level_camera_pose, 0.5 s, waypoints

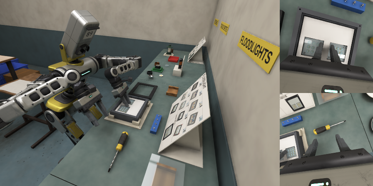R -151 421 490, 53 82 -23, -40 0 -92, 60. L -54 509 740, 46 87 -16, -33 0 -94, 25. Base. Camera 566, 2 50 86, 100 -4 0
R462605373553582477460500408060 L486627435546587484467500406025 B500500500

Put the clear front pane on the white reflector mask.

L487620435546587484467500406025
